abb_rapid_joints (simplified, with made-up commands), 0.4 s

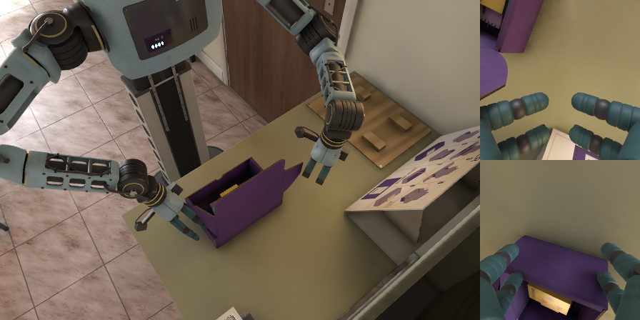R joints 74 69 -114 123 49 -38 -117, 394 -193 55, 30 31 -90, -94 -8 -34, 88, tips 19 -52 131, 19 52 131, -19 52 131, -19 -52 131. L joints 45 28 -48 83 57 -96 -28, 504 151 98, -6 -14 -99, -42 90 -10, 19, tips 19 18 109, 19 -18 108, -19 -18 108, -19 17 108. Torso joints 772. Base. Camera 819 -288 938, -47 30 -83, 59 80 -5
T_ROB_R: MoveAbsJ [74.2,68.7,-114.2,123.0,49.4,-37.9,-117.3], v10, fine, tool0;
T_ROB_R: g_MoveTo 87.6;
T_ROB_R: Set_thumb [18.6,-51.8,130.9];
T_ROB_R: Set_index [18.6,52.0,131.1];
T_ROB_R: Set_middle [-18.6,52.3,131.5];
T_ROB_R: Set_ring [-18.6,-52.0,130.8];
T_ROB_L: MoveAbsJ [44.6,28.1,-47.6,83.3,57.2,-96.4,-27.8], v10, fine, tool0;
T_ROB_L: g_MoveTo 19.1;
T_ROB_L: Set_thumb [18.6,17.6,108.6];
T_ROB_L: Set_index [18.6,-17.7,108.3];
T_ROB_L: Set_middle [-18.6,-17.6,108.2];
T_ROB_L: Set_ring [-18.6,17.1,108.2];
Set_torso [771.7];
Set_base [0.0,0.0,0.0];

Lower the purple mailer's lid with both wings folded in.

T_ROB_R: MoveAbsJ [74.5,66.6,-114.7,120.9,52.8,-39.4,-118.7], v30, fine, tool0;
T_ROB_R: Set_thumb [18.6,-51.7,131.1];
T_ROB_R: Set_index [18.6,52.0,131.2];
T_ROB_R: Set_middle [-18.6,52.1,131.5];
T_ROB_R: Set_ring [-18.6,-27.0,132.8];
T_ROB_L: MoveAbsJ [36.4,34.7,-48.4,102.3,51.4,-92.1,-20.0], v200, fine, tool0;
T_ROB_L: g_MoveTo 19.8;
T_ROB_L: Set_thumb [18.6,17.9,108.8];
T_ROB_L: Set_index [18.6,-18.3,108.5];
T_ROB_L: Set_middle [-18.6,-18.1,108.5];
T_ROB_L: Set_ring [-18.6,17.8,108.6];
